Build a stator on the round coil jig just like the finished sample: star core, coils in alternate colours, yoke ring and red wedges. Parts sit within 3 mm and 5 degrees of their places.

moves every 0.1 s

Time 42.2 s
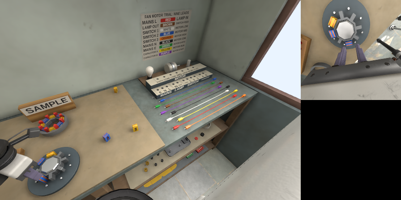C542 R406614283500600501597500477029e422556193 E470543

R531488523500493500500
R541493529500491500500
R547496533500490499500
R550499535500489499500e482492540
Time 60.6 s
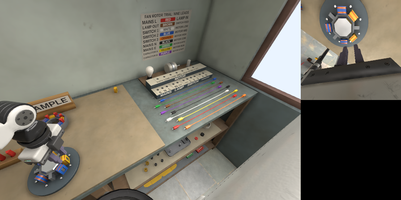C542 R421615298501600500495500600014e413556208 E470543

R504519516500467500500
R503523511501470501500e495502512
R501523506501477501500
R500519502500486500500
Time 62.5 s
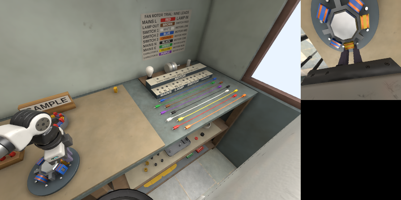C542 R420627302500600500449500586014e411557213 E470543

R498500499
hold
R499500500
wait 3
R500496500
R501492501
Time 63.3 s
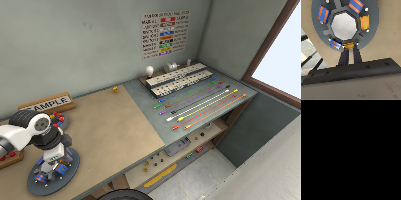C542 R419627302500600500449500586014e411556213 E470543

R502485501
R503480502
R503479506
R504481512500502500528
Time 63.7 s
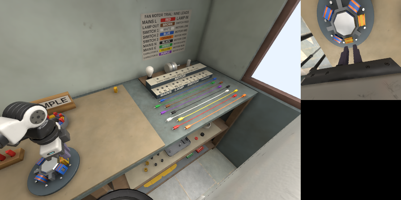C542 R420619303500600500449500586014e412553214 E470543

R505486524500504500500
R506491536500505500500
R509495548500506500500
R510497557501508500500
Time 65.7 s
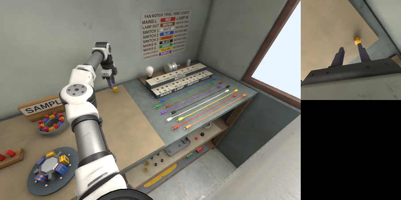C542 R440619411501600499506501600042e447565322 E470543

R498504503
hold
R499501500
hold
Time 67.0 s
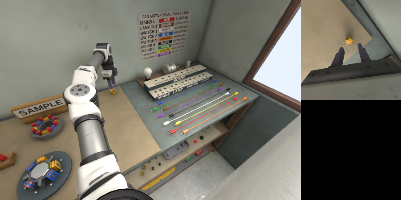C542 R440621412500600500506500600042e447566322 E470543

hold
hold
hold
hold
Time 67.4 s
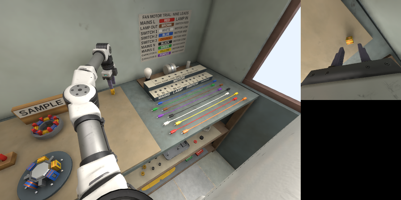C542 R440620412500600500506500600042e448566322 E470543

hold
R500503500
R500507500500499500500
R500513499
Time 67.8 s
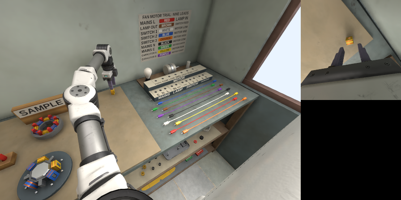C542 R440622412500600500505500600042e447567322 E470543

R501518499500499500500
R501520499500499500500
R500519500500499500474
R500514500
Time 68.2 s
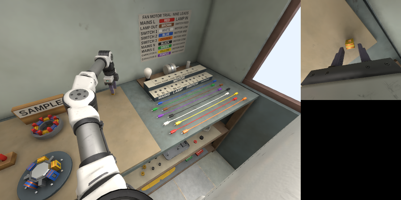C542 R440631412500600500504500600042e446570321 E470543

hold
R500501500
hold
hold
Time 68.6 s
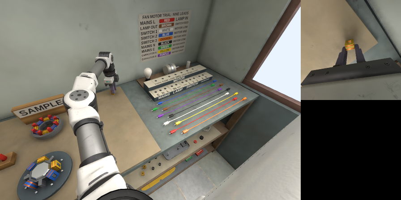C542 R440631412500600500504500600024e445571321 E470543

hold
hold
R500500500500500500491
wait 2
R500496500
R500489499
R500477498500502500500
R499465495500504500500
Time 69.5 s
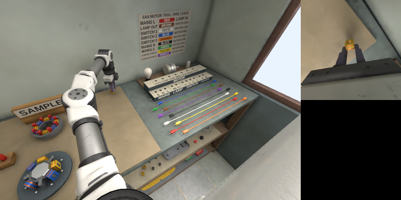C542 R440626411500600500505500600024e445568321 E470543

R498455489500506500500
R497450482500507500500
R494454471499508500500
R492463461499509500500
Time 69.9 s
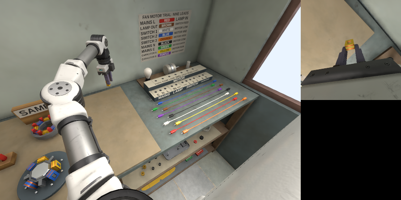C542 R438607404500600500515500599024e438557314 E470543

R490476451499510500500
R489487444499510500500
R488495439499511499500
R488500436498511499500
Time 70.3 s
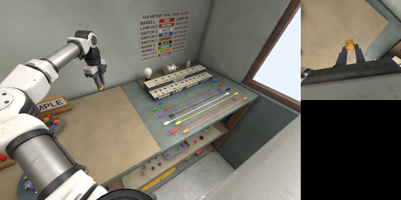C542 R434599381499600501530499595024e421550292 E470543

R487502435498512500500
R487501436499512500500
R487501436499512499500
R487501436499513499500
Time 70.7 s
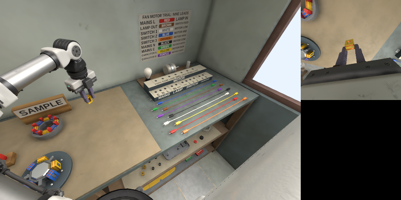C542 R428599354499600501546500589024e410549266 E470543

R487502436499513499500e487508437
R487501436499512499500e492510438
R487501436499512499500e497510437
R487501436499513500500e502510437
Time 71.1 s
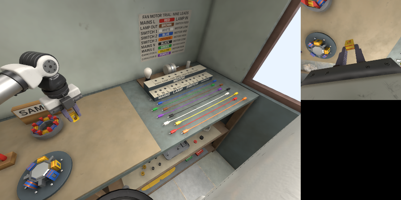C542 R423599327500600501562499579024e407552239 E470543

R487501436499512500500e506513437
R487501436499512500500
R487501436499511499500e521504435
R487501437499511499500e528500436
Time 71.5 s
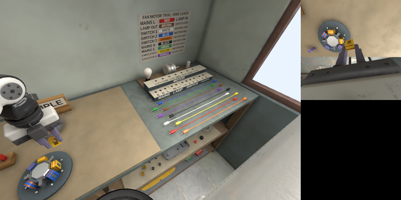C542 R418599300500600501575500566024e412556211 E470543

R488504441499510499500e529506442
R489509447499509500500e532502449
R491517458499507500500e528504459
R493525469500506500500
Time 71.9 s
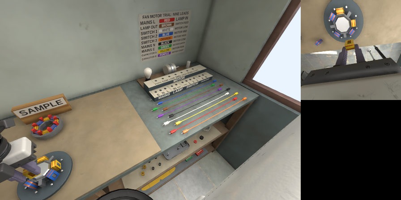C542 R413603277500600500583500556024e425557189 E470543

R495535480500505500500
R497540489500504500500
R499538496500503500500
R500532499
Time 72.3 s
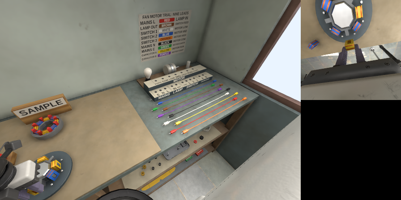C542 R412619271500600500586500551024e428567183 E470543

R500522500
R500512500
hold
hold
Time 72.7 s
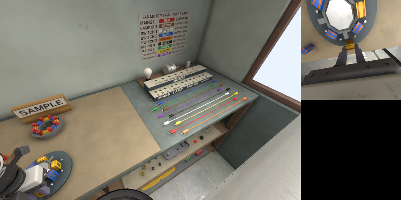C542 R412625271500600500586500551024e428570183 E470543

hold
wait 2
R498501500
R497503501501501500500
R496503504
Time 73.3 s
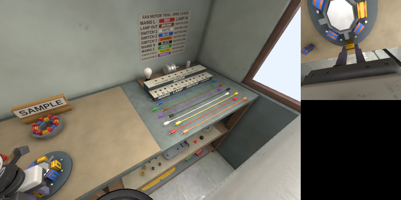C542 R411626272500600500587500550024e428571183 E470543

R495502506
R494502508
R494502509
R495502509
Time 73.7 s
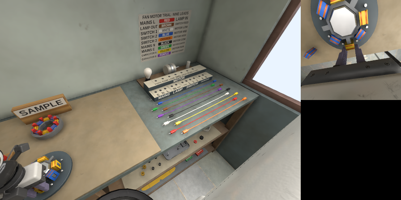C542 R409626274500600501587499550024e425571186 E470543

R495502508
R497502506
R498502503
hold
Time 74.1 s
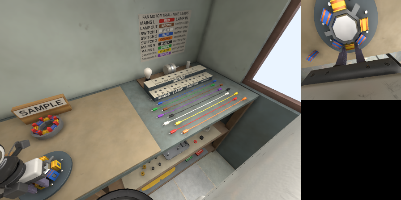C542 R408626277500600501587499550024e423571188 E470543

R499502501
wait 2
E502500
E518500
E547500
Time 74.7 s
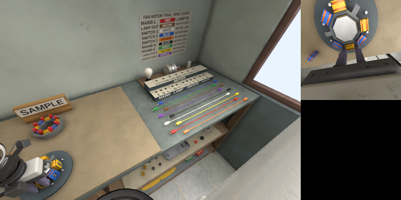C542 R408626279500600501588499548024e422571189 E471543

E581500
E609500
E622500
E618500
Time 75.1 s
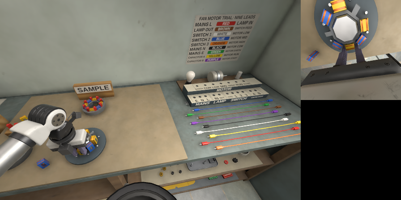C542 R435626311501600501599499511024e413571223 E494543

E596500
E562500
hold
hold
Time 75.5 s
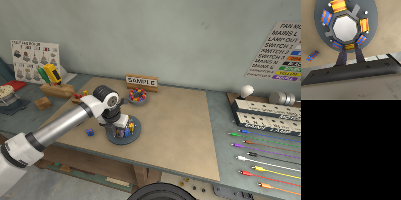C542 R465626328501600501597499477024e416571252 E513543

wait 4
R500500500
hold
hold
hold
R500500500500500500510
R500500500500500500505
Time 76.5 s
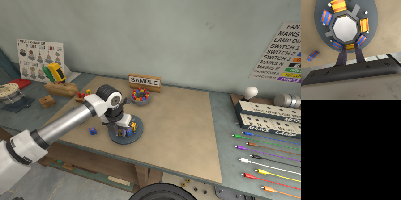C542 R466626329501600501597500476024e416571253 E514543

hold
hold
hold
hold
hold
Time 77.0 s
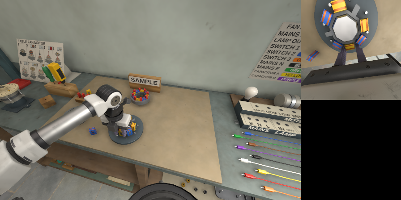C542 R466626329501600501597500476029e416570254 E514543

R500498500
R500495500
R500488500
R500480500
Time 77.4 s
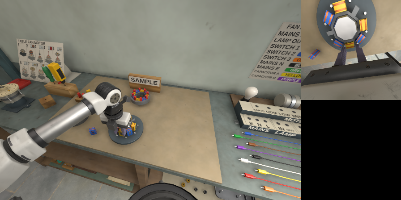C542 R466622329501600501597500476029e416569253 E514543

R497475501500499500500
R492474501500497500513
R480479502500492500500
R466484503500487500500
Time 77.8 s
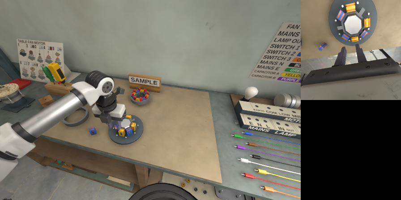C542 R460612329501600501599500484036e417564251 E514543

R454492504500482500500
R447499505500478500500
R449508505500478501500
R456517504499480501500
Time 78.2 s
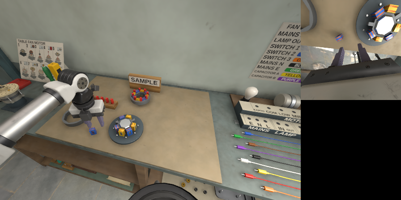C542 R439613331500600500599500515042e417564244 E514543

R468522503500485501500
R480523502500490500500
R490519501500494500500
R496513500
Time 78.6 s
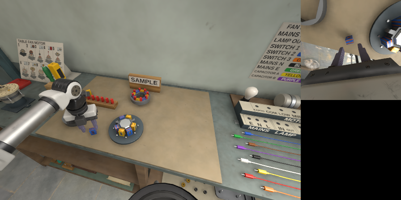C542 R432622332501600500596500528042e416568243 E514543

R499507500
hold
hold
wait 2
R500504501500498500500
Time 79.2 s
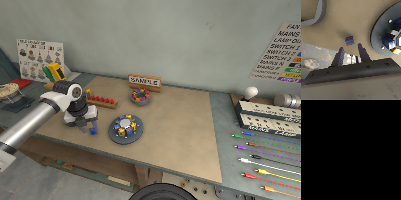C542 R431623332500600500596500528042e416568243 E514543

R500509501500497500500
R500515501500497500500
R500519501500497501474
R500514501
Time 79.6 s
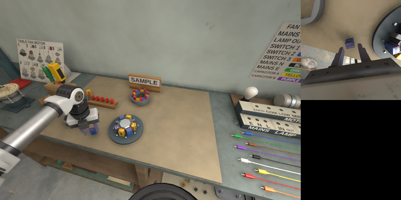C542 R431629332500600500595500533042e416571243 E514543

R500507501
hold
hold
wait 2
R500496500500499500500
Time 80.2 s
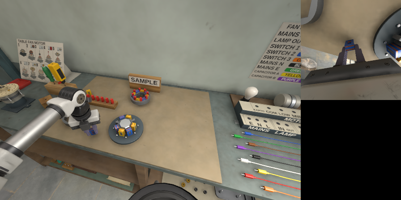C542 R431631332499600500594501533024e416572244 E514543

R500490500500497500500e500499499
R502478500500493500500
R504467501500487499500
R510456504500479500500
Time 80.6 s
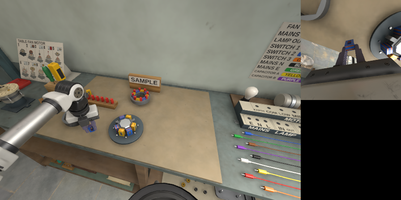C542 R432622332500600500590500543024e416568244 E514543

R517451507500472500500
R527454510500468500500
R536461513501465499500
R546474516500462499500
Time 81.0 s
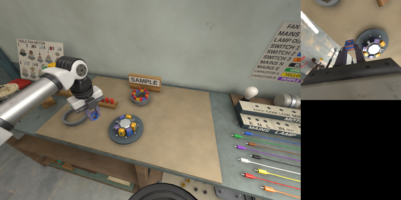C542 R443602337500600500562500579024e419554250 E514543

R553485519500461500500
R557493521500460500500e510486540
R559498521501459499500e511494543
R557504520501461499500e511500544
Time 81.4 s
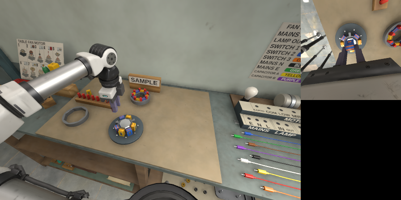C542 R467598345500600500507500600024e424546267 E514543

R551509518500465499500e512503542
R540517515500470499500e511503534
R529526511501474500500e509503524
R517535506501480500500
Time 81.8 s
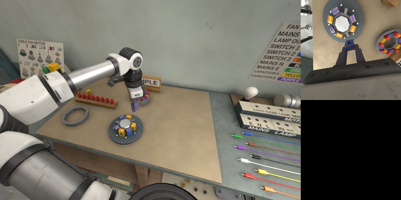C542 R485606352499600500462500593024e429547282 E514543

R508540503500485499500
R503538501500491499500
R501532500501496500500
R500521500
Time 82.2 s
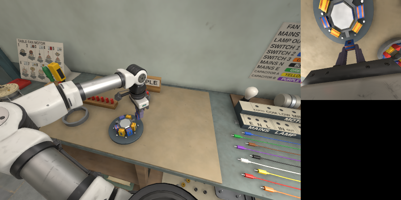C542 R487620353500600500449500586024e428552285 E514543

R500512500500499500500
hold
hold
hold
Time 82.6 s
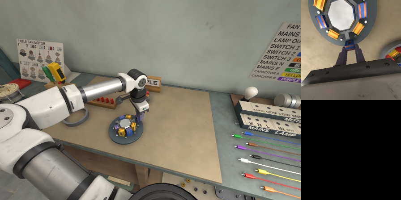C542 R487625353500600500448500585024e428554286 E514543

hold
hold
R499502499
R498504499
R496504498
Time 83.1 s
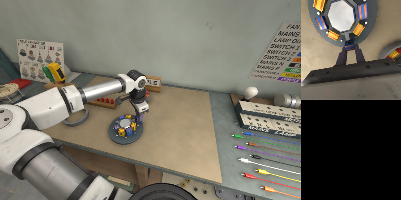C542 R487626352500600500448500585024e428554285 E514543

R494504496
R493503495
R492501495499500500500
R491500494
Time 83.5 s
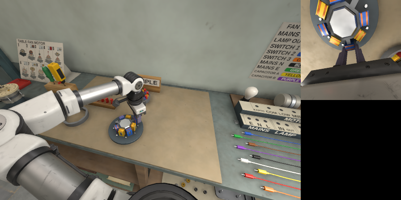C542 R484627350500600499448501585024e426555282 E514543

R491499495
R494499497
R497499498
hold
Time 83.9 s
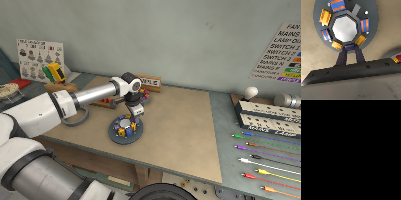C542 R481627349500600499448501585024e425554280 E514543

hold
hold
R499499500500500500510
R499499500500500500505
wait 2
R500499500
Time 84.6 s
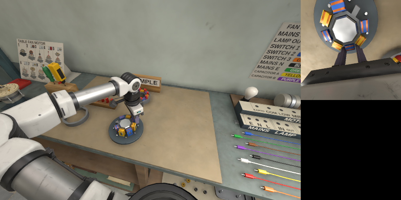C542 R481626349500600499448501585029e425554280 E514543

hold
R501498500
R500495500
R500489500
R500482500
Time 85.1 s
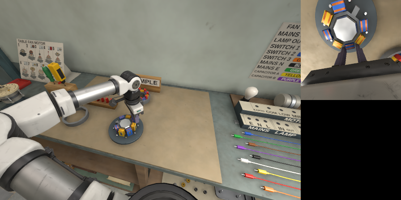C542 R481625349500600499448501585029e426553280 E514543

R499478501500503500500
R497477504500509500500e501496499
R493480509500518501513
R490485515500527500500
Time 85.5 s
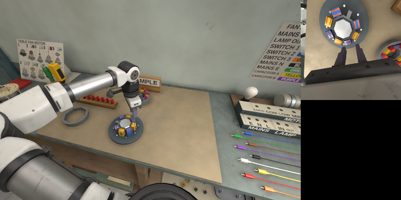C542 R480615351500600499460500592029e426551279 E514543

R487490519500536500500
R485494521500542500500
R484496521500545501500
R485498520500545501500
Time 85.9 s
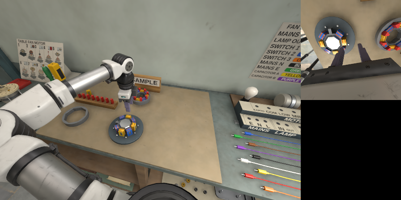C542 R474612359500600499518501598042e426555283 E514543

R486498519500545501500
R486499519501545500500
R486499519501546500500
R487500518500546501500
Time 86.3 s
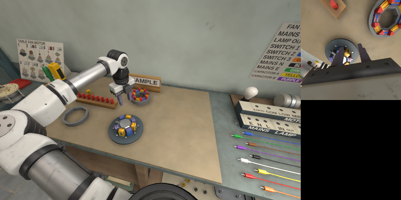C542 R468611367500600500575500566042e427560287 E514543

R487500518500546501500
R487500517500545501500
R487499517500545501500
R488499517500546500500
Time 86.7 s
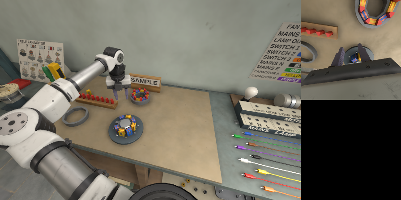C542 R462611375500600500600500504042e429563292 E514543

R488500517500546500500
R487500517500545501500
R487500517500545501500
R487500517500546501500
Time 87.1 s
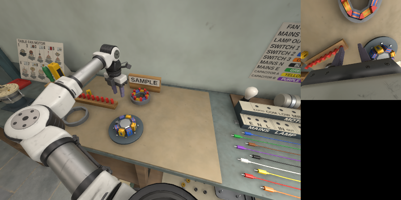C542 R456611382500600500581500441042e431565296 E514543

R487499518500546501500
R486499518500545501500
R486500518500545501500
R486501519500546501500
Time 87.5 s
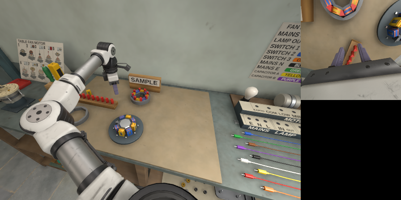C542 R451611389500600500526500404042e435566302 E514543

R486502520500546501500
R485504520500545501500
R485506520500544501500
R485509520500543501500
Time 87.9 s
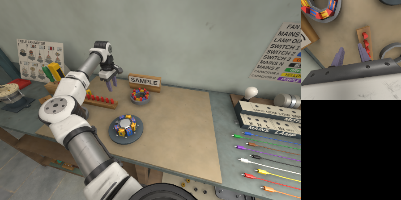C542 R444613398500600499461500408042e441567309 E514543

R488512517501537501500
R490515513501528501500
R493513508500518501500
R497509504500509501500
